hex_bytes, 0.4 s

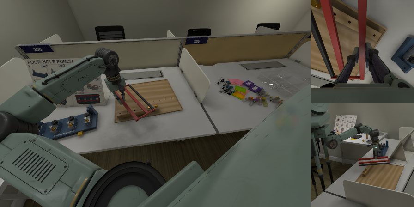R -200 437 426, -1 100 0, -78 -1 -63, 16. Base. Head -32 48. Camera 543, 0 74 67, 100 0 0

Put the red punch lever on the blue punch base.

724A0C7BA807810B9CFFA800800800800800
